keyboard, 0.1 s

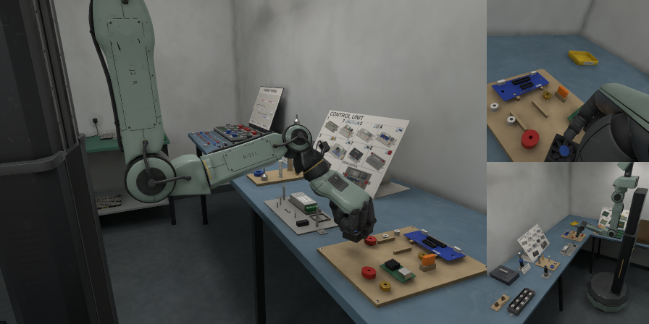R 254 384 702, 20 97 16, 65 -1 -76, 20, tips 20 29 148, 20 82 150, 8 54 76, -14 51 68. Base. Camera 1255, -1 27 96, 100 5 0

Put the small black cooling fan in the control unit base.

> a3 r6 w19 q7 x15
